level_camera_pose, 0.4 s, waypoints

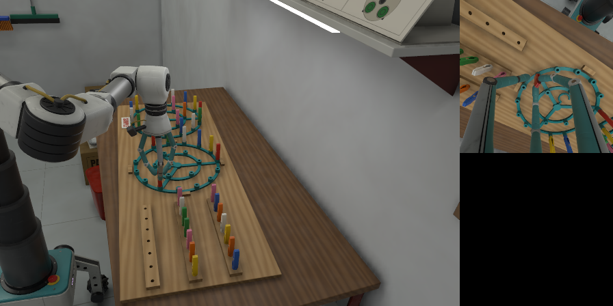R -166 685 930, 2 100 -3, -25 3 97, 20, tips 0 -22 199, 12 5 199, -13 5 199. Base. Camera 769, 4 54 84, 100 -7 0
R459671482502600497475503597020t500500500i500500500m500500500 B500500500

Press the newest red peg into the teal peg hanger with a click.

R458667483502600497475503597026t500502500i505504501m495504501
